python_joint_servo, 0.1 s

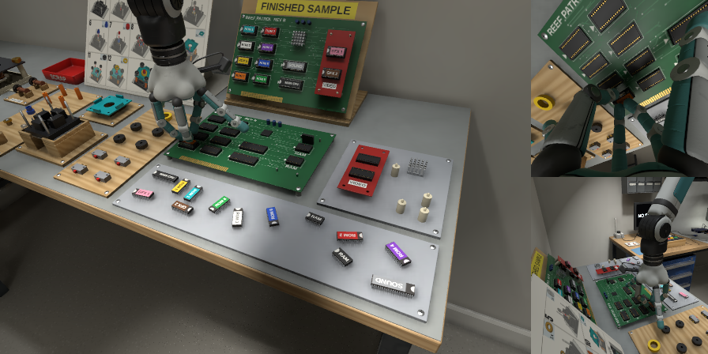R joints -33 53 92 0 35 -167, 537 313 37, 0 0 -100, -94 -34 0, 13, tips 0 -15 146, 112 -36 130, 9 12 146, -9 12 146, -111 -36 131. Torso joints 807. Camera 269 -257 406, 48 60 -64, 74 -67 -7
arm.servo_j([-0.578, 0.925, 1.608, 0.008, 0.609, -2.917])
arm.gripper.move(0.013)
arm.move_thumb(0.000, -0.015, 0.146)
arm.move_index(0.112, -0.036, 0.130)
arm.move_middle(0.009, 0.012, 0.146)
arm.move_ring(-0.009, 0.012, 0.146)
arm.move_little(-0.111, -0.036, 0.131)
torso.move(0.807)

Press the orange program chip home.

arm.servo_j([-0.578, 0.935, 1.602, 0.007, 0.604, -2.916])
arm.gripper.move(0.010)
arm.move_thumb(0.000, -0.014, 0.146)
arm.move_middle(0.008, 0.011, 0.145)
arm.move_ring(-0.008, 0.011, 0.146)
arm.move_little(-0.111, -0.036, 0.130)
